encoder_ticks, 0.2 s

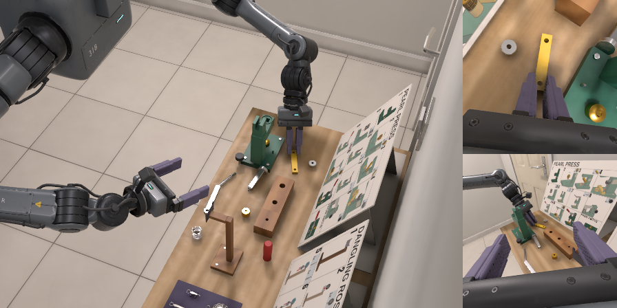R joints -44 73 21 127 -16 26 -125, 410 -244 1057, 49 85 -21, 86 -50 0, 94. L joints 42 33 -50 77 -62 -16 -142, 554 133 818, 19 -50 -85, -93 -36 0, 15. Torso joints 446. Base. Camera 815 -1004 2114, -24 61 -75, 93 37 0
1542,2876,2292,3489,1870,2339,630,94,2521,2429,1474,2925,1338,1871,429,15,446,0,0,2048

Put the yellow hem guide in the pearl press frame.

1542,2876,2291,3489,1871,2339,631,94,2529,2438,1480,2948,1318,1870,452,0,446,0,0,2048
